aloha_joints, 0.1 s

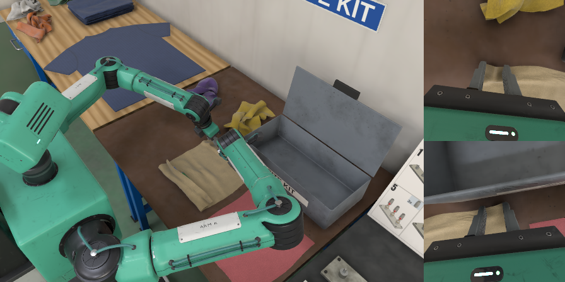R joints 98 30 -108 102 -110 68 -101, 652 -105 18, 40 -1 -92, -1 -100 0, 30. L joints 89 30 -94 99 70 -79 71, 646 91 22, 32 0 -95, -1 -100 0, 31. Torso joints 503. Base. Camera 49 -682 1012, 43 56 -71, 78 -62 -2
[1.546, 0.517, -1.644, 1.727, 1.227, -1.377, 1.243, 0.28, 1.716, 0.521, -1.892, 1.775, -1.921, 1.193, -1.766, 0.27, 0.503, 0.000, 0.000, 0.000]

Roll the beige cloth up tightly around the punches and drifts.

[1.545, 0.518, -1.644, 1.728, 1.225, -1.376, 1.244, 0.28, 1.714, 0.522, -1.893, 1.775, -1.923, 1.192, -1.765, 0.27, 0.503, 0.000, 0.000, 0.000]
